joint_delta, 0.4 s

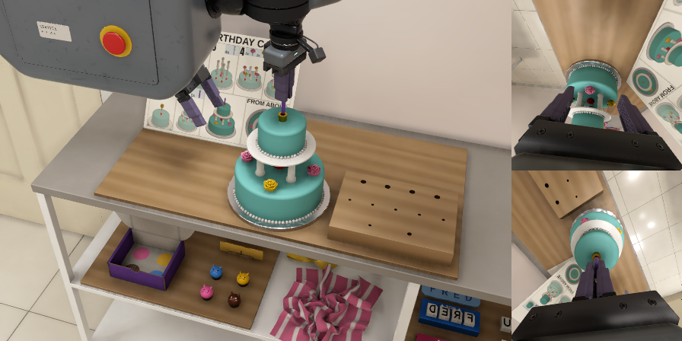R joints 91 43 -114 125 -70 -13 99, 346 -195 317, 0 0 -100, -94 33 0, 8. L joints 58 31 -95 96 -46 -8 44, 379 -2 207, -8 -51 -85, 99 -16 1, 80. Torso joints 728. Base. Camera -750 -444 1054, 73 21 -65, 28 -96 1

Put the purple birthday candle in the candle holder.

R481497493485514482486499 B500500500
